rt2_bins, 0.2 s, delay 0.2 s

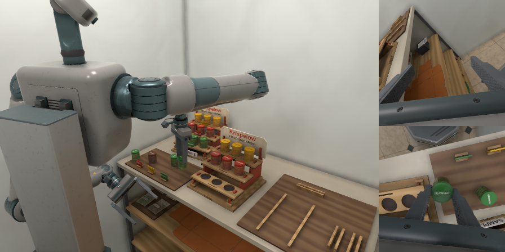R 443 -164 1020, 0 0 -100, 65 76 0, 47. L 209 -79 869, -15 -89 -44, -78 38 -50, 128. Base. Camera -537 -611 1629, 85 35 -38, 37 -93 -2

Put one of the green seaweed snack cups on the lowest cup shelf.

0 124 110 130 127 127 74 172 128 128 128 128 128 128 0 128 128 128
